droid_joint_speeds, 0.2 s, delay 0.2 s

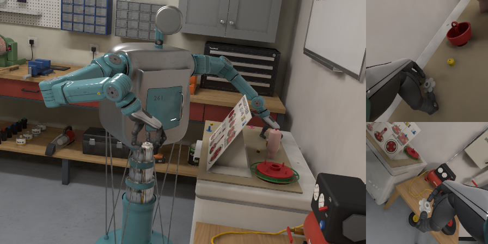R joints 59 71 -41 98 100 -74 -33, 471 -357 226, 0 0 -100, 59 81 0, 19, tips 17 22 106, 17 69 108, 7 43 68. L joints 105 110 -135 85 92 -17 -4, 270 669 8, 0 0 -100, -93 -37 0, 31, tips 16 -16 107, 16 -79 108, 6 -44 74. Torso joints 353. Base. Camera 1366 -1091 682, -68 67 -29, 67 73 10

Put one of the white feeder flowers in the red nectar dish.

[0.01, 0.01, 0.01, 0.01, 0.00, -0.01, 0.01, 0.82, 0.000, 0.000, 0.000, 0.000, 0.000, 0.000, 0.000, 0.000, 0.000, 0.00, 0.02, 0.03, 0.01, -0.01, -0.02, 0.00, 0.68, 0.000, 0.000, 0.000, 0.000, 0.000, 0.000, 0.000, 0.000, 0.000, -0.004, 0.000, 0.000, 0.00]
